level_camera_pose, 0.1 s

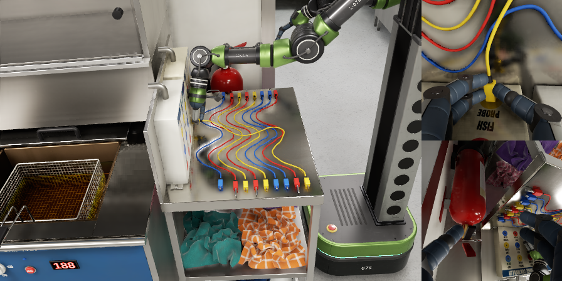R 241 735 1618, -62 73 -28, 42 0 -91, 71, tips 0 -45 145, 12 44 147, -12 44 147. L -121 829 1236, -11 98 18, -20 16 -97, 5, tips 0 9 143, 12 -12 146, -12 -13 147. Base. Camera 878, -5 60 80, 100 9 0
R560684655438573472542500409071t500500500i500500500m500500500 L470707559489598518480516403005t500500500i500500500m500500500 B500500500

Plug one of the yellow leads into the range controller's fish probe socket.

R560684655438573472542500409072 L469708559488598518480516403000t500477487i500521491m500524488
